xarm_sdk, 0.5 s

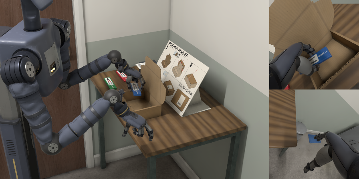R 506 -78 129, 0 0 -100, 100 0 0, 96, tips 15 -12 123, 24 105 124, 6 106 125, -10 40 66, -21 39 59. L 419 363 113, -1 0 -100, -94 -33 1, 36, tips 16 -29 123, 24 -80 125, 6 -80 126, -10 -43 56, -22 -42 51. Base. Camera 723 -1424 1140, -15 86 -49, 99 17 0
right.set_servo_cartesian([505.9, -78.1, 128.9, 180.0, 0.0, 90.0])
right.set_gripper_position(850)
right.move_thumb(15.1, -12.3, 123.0)
right.move_index(23.8, 105.4, 124.3)
right.move_middle(6.2, 106.3, 125.3)
right.move_ring(-9.7, 40.4, 65.9)
right.move_little(-21.2, 38.9, 59.5)
left.set_servo_cartesian([419.1, 363.5, 113.1, 179.6, -0.1, -70.4])
left.set_gripper_position(320)
left.move_thumb(15.7, -29.1, 123.2)
left.move_index(23.5, -80.5, 125.4)
left.move_middle(5.6, -79.9, 125.6)
left.move_ring(-9.9, -42.7, 56.1)
left.move_little(-21.9, -42.0, 50.8)
base.move(0.0, 0.0, 0.0)

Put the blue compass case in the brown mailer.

right.set_servo_cartesian([505.9, -77.9, 128.9, 180.0, 0.0, 90.0])
right.move_thumb(14.9, -12.0, 123.1)
right.move_index(23.1, 105.6, 124.3)
right.move_middle(5.9, 106.3, 125.3)
right.move_ring(-9.8, 40.5, 65.8)
right.move_little(-20.6, 39.1, 59.1)
left.set_servo_cartesian([438.2, 331.5, 111.2, 179.7, -0.1, -57.4])
left.set_gripper_position(186)
left.move_thumb(15.2, -57.4, 111.3)
left.move_index(23.5, -75.5, 125.4)
left.move_middle(5.5, -53.9, 116.6)
left.move_ring(-10.0, -42.9, 56.0)
left.move_little(-21.6, -42.0, 50.7)
